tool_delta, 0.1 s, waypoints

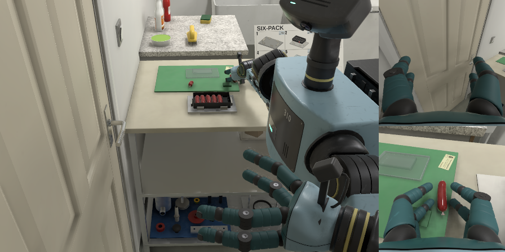R 206 781 1551, -18 57 80, 98 0 22, 32, tips 19 -24 131, 19 24 131, -19 24 131, -19 -24 131. L 53 344 340, -85 7 52, 52 5 85, 112, tips 19 66 131, 19 -66 131, -19 -66 131, -19 66 131. Base. Camera 817, -1 57 82, 100 1 0

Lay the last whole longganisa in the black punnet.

R500500500500500500494t500505500i500494500m500494500r500506500 L500500500 B500501500
